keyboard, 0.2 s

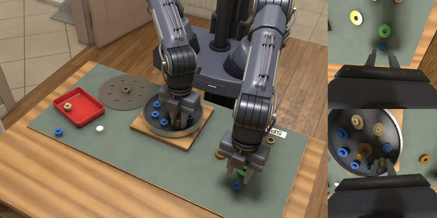R 39 763 749, 0 100 0, 87 -1 -49, 22. L 186 752 547, 0 100 0, 86 0 -51, 35. Base. Camera 822, -1 69 73, 100 1 0

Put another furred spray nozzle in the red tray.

R> a1 r18 x22
